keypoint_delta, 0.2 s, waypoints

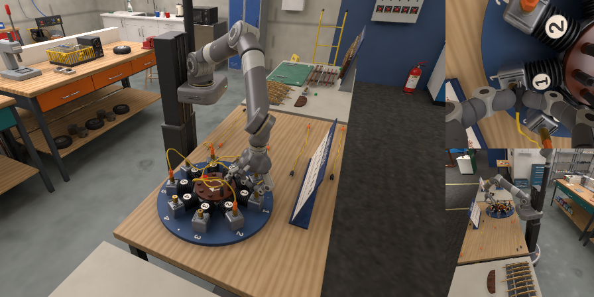R 110 676 742, -2 100 2, -78 -3 62, 7, tips 0 -17 158, 30 103 171, 0 13 160, -30 95 176. Base. Camera 1644, 0 56 83, 100 0 0

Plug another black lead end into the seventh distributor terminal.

R497509499500499501511500492t500506497i500495503m500490495r500501500 B500500500
